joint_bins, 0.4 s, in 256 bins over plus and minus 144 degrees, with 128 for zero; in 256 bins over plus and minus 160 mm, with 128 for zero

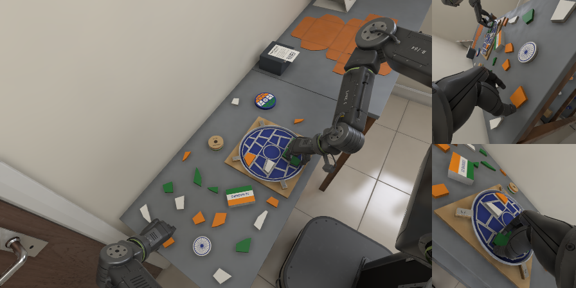R joints 80 38 -120 135 20 -80 107, 373 -88 32, 0 0 -100, 99 11 0, 15, tips 13 19 105, 12 58 105, 6 37 60, -8 34 53, -17 33 48. L joints 72 51 -90 52 132 -69 -121, 574 348 42, 28 -7 -96, 21 98 -1, 26, tips 13 -13 105, 12 -66 106, 6 -37 62, -8 -34 55, -18 -32 50. Torso joints 675. Base. Camera 301 350 757, 39 -40 -83, -81 -58 -9

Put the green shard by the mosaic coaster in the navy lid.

128 128 128 128 128 128 128 65 128 123 128 128 132 128 128 128 128 128 128 128 128 128 128 128 128 128 128 128 128 128 83 128 128 128 128 128 128 128 128 128 128 128 128 128 128 128 128 128 128 128
